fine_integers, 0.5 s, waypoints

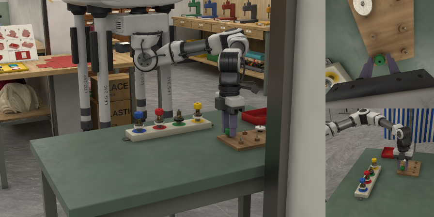R 783 9 34, 1 0 -100, 99 -14 1, 37. Base. Camera 1895 -846 500, -84 46 -27, 49 87 -3
78258,929,3416,23698,20590,148,3731,0,0,0

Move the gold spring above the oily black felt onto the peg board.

76169,-37,8626,24620,19471,146,2731,-8,-6,0
